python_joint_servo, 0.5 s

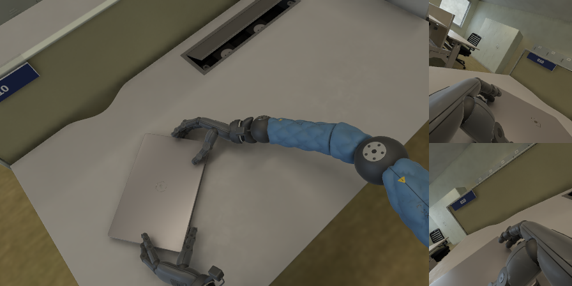R joints 89 25 -114 44 40 29 126, 780 -132 786, 12 93 -36, 99 -10 8, 82, tips 17 -2 123, 28 96 125, 6 97 124, -17 97 121. L joints 50 19 -74 106 -34 -89 155, 609 48 785, 83 -43 -36, -49 -87 -8, 96, tips 17 13 122, 29 -106 124, 6 -107 125, -18 -109 120. Torso joints 215. Camera 358 -10 1549, 43 -21 -88, -63 -77 -12
right.servo_j([1.548, 0.433, -1.985, 0.765, 0.698, 0.504, 2.205])
right.gripper.move(0.082)
right.move_thumb(0.017, -0.002, 0.123)
right.move_index(0.028, 0.096, 0.125)
right.move_middle(0.006, 0.097, 0.124)
right.move_ring(-0.017, 0.097, 0.121)
left.servo_j([0.879, 0.334, -1.283, 1.852, -0.589, -1.546, 2.703])
left.gripper.move(0.096)
left.move_thumb(0.017, 0.013, 0.122)
left.move_index(0.029, -0.106, 0.124)
left.move_middle(0.006, -0.107, 0.125)
left.move_ring(-0.018, -0.109, 0.120)
torso.move(0.215)

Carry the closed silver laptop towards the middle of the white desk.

right.servo_j([1.542, 0.412, -2.003, 0.756, 0.689, 0.537, 2.239])
right.move_middle(0.006, 0.096, 0.124)
right.move_ring(-0.017, 0.094, 0.121)
left.servo_j([0.845, 0.321, -1.235, 1.832, -0.604, -1.457, 2.689])
left.move_ring(-0.017, -0.103, 0.122)
